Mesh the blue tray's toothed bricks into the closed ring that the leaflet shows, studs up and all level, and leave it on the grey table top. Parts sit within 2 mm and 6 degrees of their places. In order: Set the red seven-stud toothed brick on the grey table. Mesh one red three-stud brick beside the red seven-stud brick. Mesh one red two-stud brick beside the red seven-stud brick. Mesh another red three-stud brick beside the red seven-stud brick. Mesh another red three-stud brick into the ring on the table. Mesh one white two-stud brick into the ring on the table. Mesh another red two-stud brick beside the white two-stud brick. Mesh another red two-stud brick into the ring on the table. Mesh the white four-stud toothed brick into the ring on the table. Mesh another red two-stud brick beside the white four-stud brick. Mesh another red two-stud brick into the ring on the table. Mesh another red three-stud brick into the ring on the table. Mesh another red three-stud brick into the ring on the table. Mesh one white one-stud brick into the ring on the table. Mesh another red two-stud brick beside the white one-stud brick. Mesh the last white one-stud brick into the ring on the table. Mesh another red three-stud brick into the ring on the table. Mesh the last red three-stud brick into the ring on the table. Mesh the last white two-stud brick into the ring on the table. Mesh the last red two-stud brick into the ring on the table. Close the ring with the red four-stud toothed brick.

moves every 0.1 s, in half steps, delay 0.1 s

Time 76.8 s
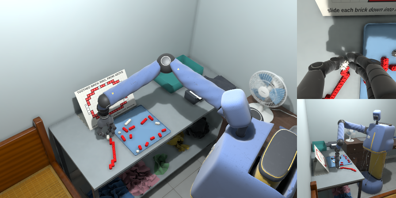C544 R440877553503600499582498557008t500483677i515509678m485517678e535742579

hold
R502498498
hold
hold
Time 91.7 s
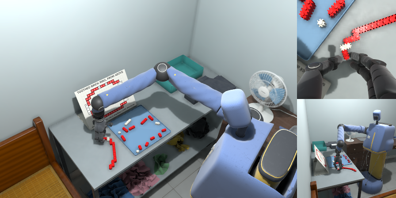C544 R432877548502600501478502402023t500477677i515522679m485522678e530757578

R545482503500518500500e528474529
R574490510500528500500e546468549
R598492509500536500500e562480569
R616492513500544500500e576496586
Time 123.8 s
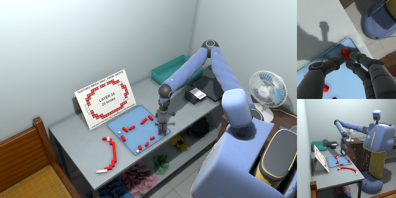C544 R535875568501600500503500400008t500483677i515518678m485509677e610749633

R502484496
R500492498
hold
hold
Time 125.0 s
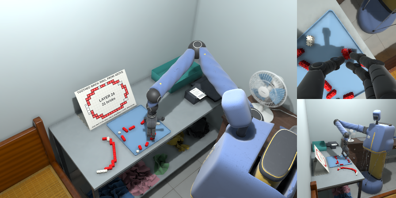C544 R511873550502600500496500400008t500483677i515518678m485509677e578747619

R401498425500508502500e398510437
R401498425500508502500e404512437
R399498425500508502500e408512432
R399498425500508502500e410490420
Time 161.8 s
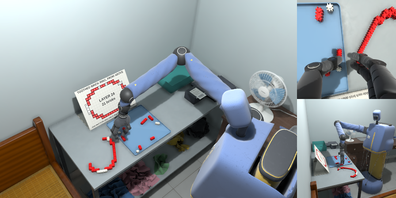C544 R464870547489599492415486449023t500476676i515522679m485522678e560749608

hold
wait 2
R500498496
hold
hold
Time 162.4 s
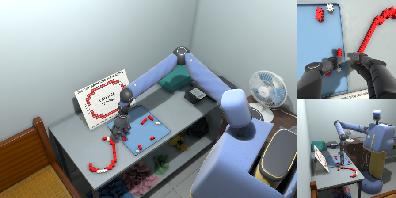C544 R464870546489599492415487449023t500476676i515522679m485522678e560749608

R500498498
hold
R500500498
R500510498
R502520498
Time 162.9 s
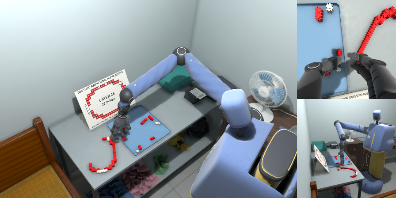C544 R463871546489599492415487449023t500476676i515522679m485522678e560749608

R502520498
R502514498
R506504501
R513500505
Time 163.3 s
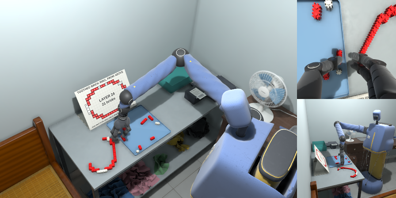C544 R464875547489599492415487449023t500477676i515522679m485522678e559752608

R517500510
R521500512t500499501
R519500512
R515498508t500498502e513498509
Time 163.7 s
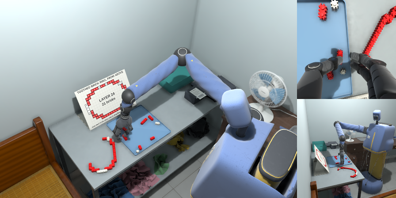C544 R467875549489599492415487449021t500479676i515522679m485522678e562752611

R508498503t500497502
Rt500496502
Rt500496501
Rt500495501
R502500500
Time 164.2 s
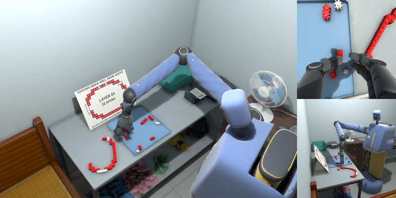C544 R469875550489599492415487449021t500479677i515522679m485522678e564751612

R509492505504500496500
R516484512507500491500
R516482514509500487500t500499500
R514486513507500487500t500502499
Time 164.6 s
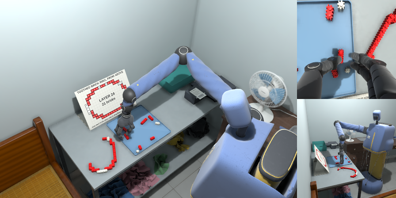C544 R470873552492600495415490449025t500474677i515522679m485522678e564749611

R509492507
hold
Rt500501500
R500498498502500500500
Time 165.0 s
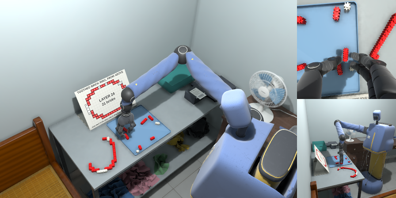C544 R473872554498600497414496449024t500476676i515522679m485522678e562747609

R500500498
R502510498
R504520500
R502526500
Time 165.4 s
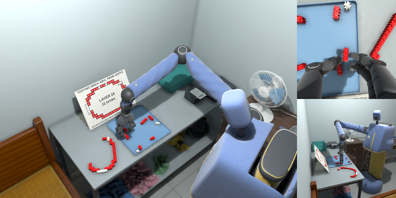C544 R472873554498600498414497449023t500476677i515522679m485522678e562747609

R500524498
R500520496e494510499
R500512496e494504497
R500504498e496506498
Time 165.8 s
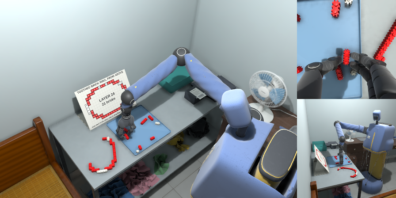C544 R473879554498600498414497449023t500477677i515522679m485522678e561750609

Re500508502
hold
Rt500504500i500495499m500496500
Rt500505500i500494499m500495500
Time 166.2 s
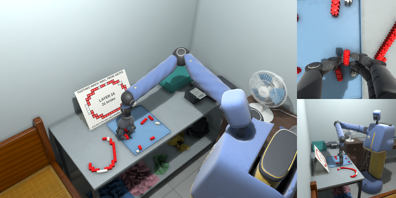C544 R473879554498600498414497449023t500477677i515522679m485522678e560750609

Rt500505500i500494500
Rt500500501i500495500m500495500
Rt500502499i500499499m500498499
Rt500503499i500499499
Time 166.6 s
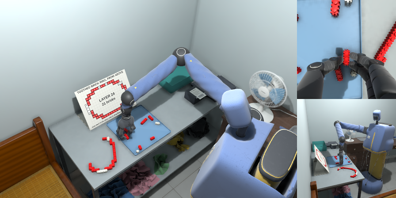C544 R473879554498600498414497449016t500479677i515518679m485518679e560750609

Rt500504498
hold
hold
hold
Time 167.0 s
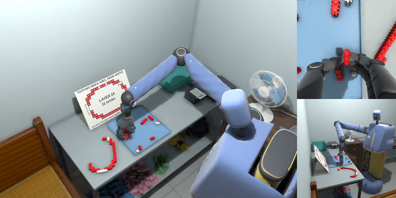C544 R473879554498600498414497449016t500480676i515518678m485519678e560750609

hold
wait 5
R502496498
R502490498
R500484498
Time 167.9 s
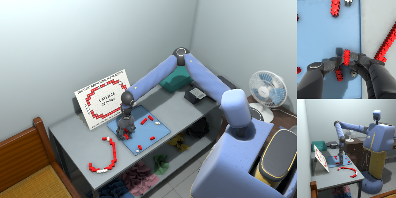C544 R473879554498600498414497449016t500480676i515519678m485519678e560750609

R500476496
R500472496
R500470498
R500472498
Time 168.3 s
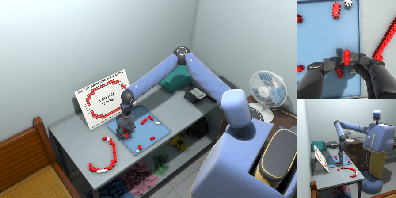C544 R473875554498600498414497449016t500480676i515519678m485519678e561748609

hold
hold
R502498498
hold
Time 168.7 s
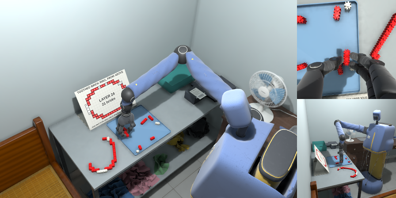C544 R473872554498600498414497449016t500480676i515519678m485519678e562747609

hold
hold
R484498484500502500500
R466500468500506500500
R446500450500510500500e443512456
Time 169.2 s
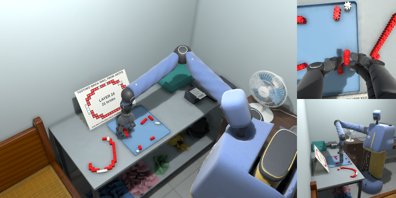C544 R471872552498600498414497449016t500480676i515519678m485519678e559747606

R432500437500512500500e433510445
R421498427500514500500e424516434
R414498421500516500500t500502500i500497499e421524429
R412498420500516502500e420524421
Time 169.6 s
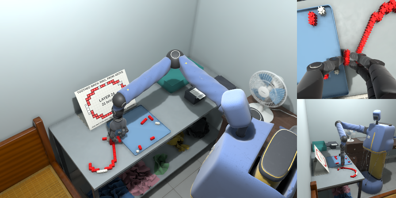C544 R458872541498600498410497456016t500480676i515519678m485519678e548749597

R410498420500516502500e424522416
R410496418500516502500e427522412
R412498418500516502500e429524406
R412500420500516502500e432528401
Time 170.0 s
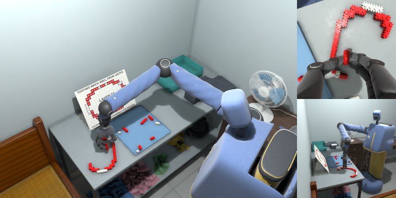C544 R439872524498600497405498468016t500480677i515518678m485519678e532753579

R414498421500516502500e436526395
R421500429500516504500
R435502439502514504500
R450506453502510502500
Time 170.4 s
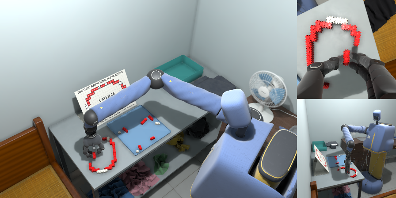C544 R422873508498600498402497479016t500480677i515518678m485519678e519757558

R464506466500506502500
R482504484
R496498496
hold
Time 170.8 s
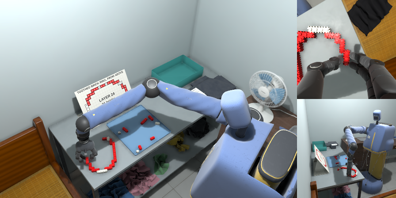C544 R413874501497600498401497484016t500480677i515518678m485519678e514761546

hold
hold
hold
R502498500
hold
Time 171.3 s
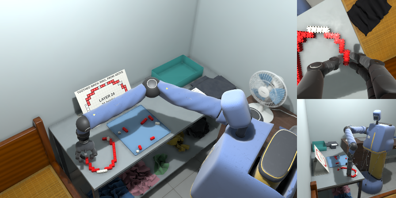C544 R413874501497600498401496484016t500480677i515518678m485519678e514761546

hold
R502498500
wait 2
R502502498502500498500
R500506498504502496500
R500508498
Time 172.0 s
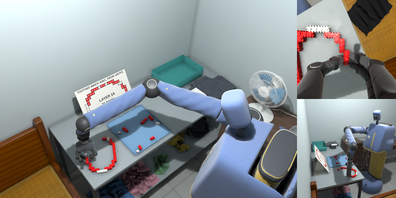C544 R413875501498600499401497484016t500480677i515518678m485519678e513761546

R502508498
R504508500
R504506500
R502504500
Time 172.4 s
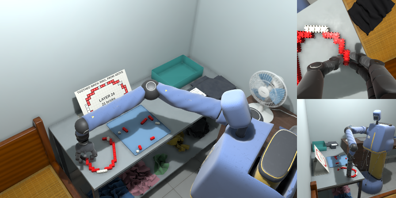C544 R413877501499600499401499485016t500480677i515518678m485519678e512763544

hold
hold
hold
R502496500
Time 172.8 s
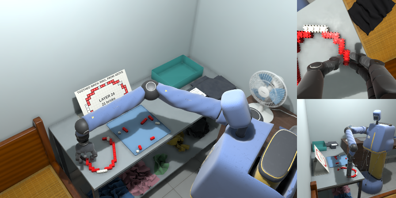C544 R413878501499600499401499485016t500480677i515518678m485519678e512763543

R502500500
R502504500
R502508500
R502506498
R502504498
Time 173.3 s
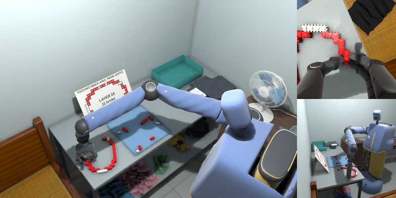C544 R413879501499600499401499485016t500480677i515518678m485519678e512764544

R502502500t500503498i500498499m500499500
hold
hold
R502498500t500501500i500499500m500499500
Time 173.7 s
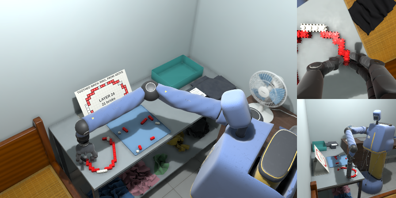C544 R413880501499600499401499485016t500480676i515518678m485519678e512765544

Rt500500501i500499500
Rt500498501i500501500m500501500
Rt500497500i500503500m500503500
hold
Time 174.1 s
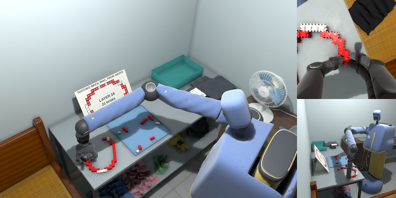C544 R413880501499600499401499485018t500479677i515519678m485519678e512765544

Rt500498500m500502500
Rt500499500
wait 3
R502488500
R502480500e499486492
R502470498e499480490
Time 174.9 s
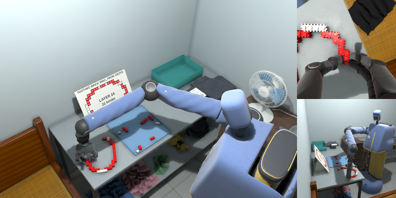C544 R413879501499600499401499485023t500477677i515521678m485522678e512765544

R506466497e502482498
R521470504e508490521
R542482511498498500500e520490550
R568490516498496502500e533486579
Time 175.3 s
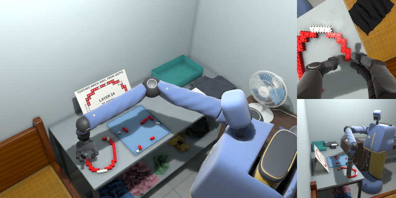C544 R416873502498600500401498485023t500477677i515521678m485522678e514760546

R589492522498496504500
R603494524498496504500
R612496525498494504500
R616498525498494504500e564492601
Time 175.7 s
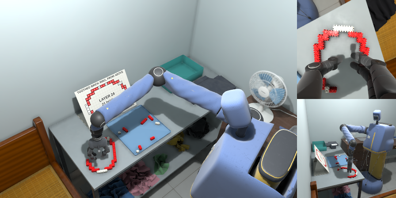C544 R434872507495600499402495481023t500477677i515521678m485522678e523756566

R616496525498494502500e565490591
R616496525498494502500e566490585
R614494525498494502500
R614494525498496502500
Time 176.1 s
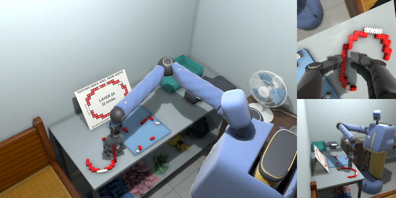C544 R458872513491600498403491477023t500477677i515521678m485522678e537753586

R614496525498496502500
R601496523498496502500e566498563
R587494518498494500500
R566496513
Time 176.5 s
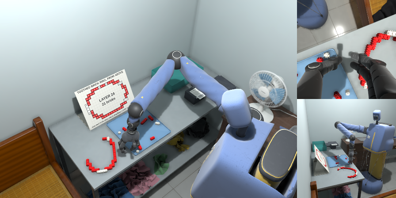C544 R480871518487599497404487474023t500477677i515521678m485522678e552752602

R547498509500498500500
R525498503
hold
hold
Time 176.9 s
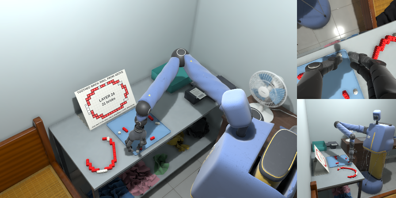C544 R489871520487599496405486473023t500477677i515521678m485522678e559752608

hold
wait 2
R500498496
hold
hold
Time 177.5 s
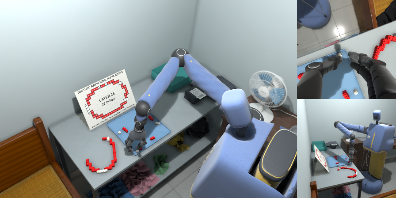C544 R489871520487599496405487473023t500477677i515521678m485522678e559752608

hold
R500510498
R500522498
R500522498
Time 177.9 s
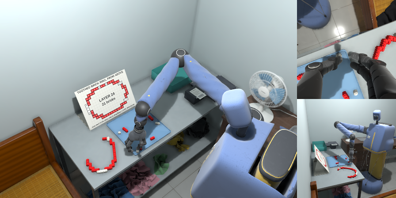C544 R489872520487599496405487473023t500477677i515521678m485522678e558752608

R500514498
R500504504
R497502512
R493502523500500500500e516500512
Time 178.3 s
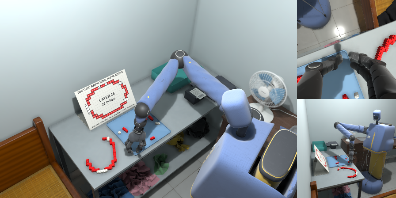C544 R488875521488599496405487473021t500478676i515521678m485522678e558755608

R491502529
R490502535
R488502536t500497501
R488502534
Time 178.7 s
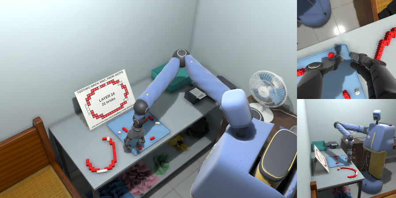C544 R486875527488599496405487473020t500479676i515521678m485522678e561755610

R491502529t500496502
R493502523
R496502515t500495502
R497502506
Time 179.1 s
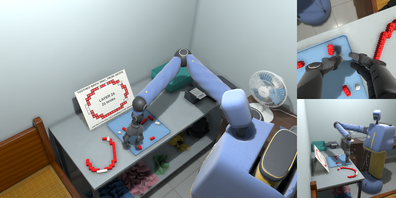C544 R484875533488599496405487473021t500478676i515521678m485522678e564755613

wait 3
Rt500495502
R502500498
R502498498
R506492501502500498500
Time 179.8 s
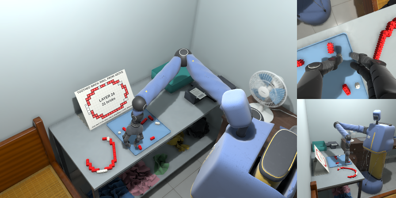C544 R484875534488599496405487473022t500477677i515521678m485522678e564755613

R515488504503500490500t500496501
R521486508504500483500t500499500e486474483
R523490505506500481500t500503499e479464476
R517492506504500485500e481468476
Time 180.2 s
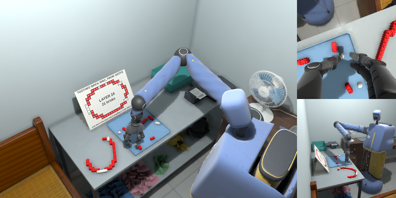C544 R487873535494600497404494473026t500473678i515521678m485522678e563752611

R508496503503500492500t500503499
R504498500
hold
hold
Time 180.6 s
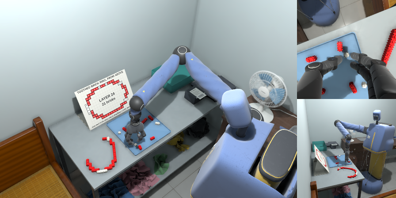C544 R489872537501600500404501473023t500476677i515521678m485522678e561747608

hold
R502508498
R502520500500502500500
R502528502
R502526500
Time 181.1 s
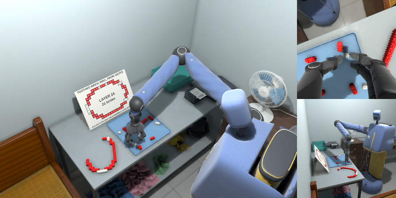C544 R489875537501600500404501474023t500476677i515521678m485522678e560750608

R502520498
R500512496
R500504498
hold
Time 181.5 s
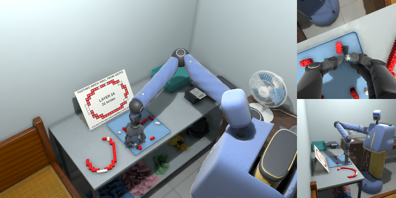C544 R489879537501600500404501474023t500476677i515521678m485522678e559752608

Rt500505500i500496500m500495500
Rt500506500i500495500m500494500
Ri500495500m500494500
Rt500506500i500495500m500494500
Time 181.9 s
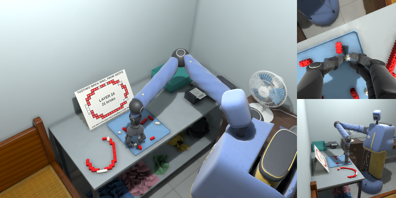C544 R489879537501600500404501474016t500480677i515519678m485519679e559752609

Rt500501500i500499500m500494500
Rm500494500
Rm500494499
Rt500504499i500497499m500499499
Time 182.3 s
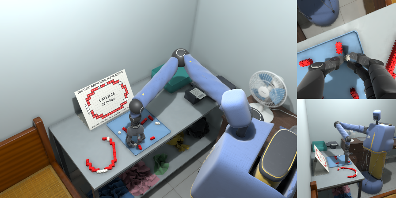C544 R489879537501600500404501474010t500482677i515518679m485511679e559752609

Rt500505498i500496499m500499499
hold
hold
Rt500503499
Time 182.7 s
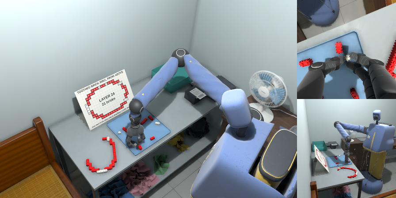C544 R489879537501600500404501474008t500483677i515518679m485510678e559752609

hold
hold
hold
R500492498
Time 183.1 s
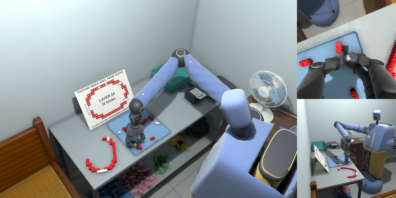C544 R489879537501600500404501474008t500483677i515518679m485510678e559752609

R500486498
R502476496
R502470496e506482499
R500470496e506480499
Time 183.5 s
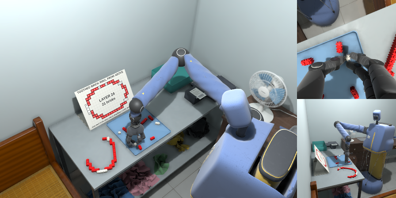C544 R489877537501600500404501474008t500484677i515518679m485510678e560751609

R500474496
R500484498
hold
hold
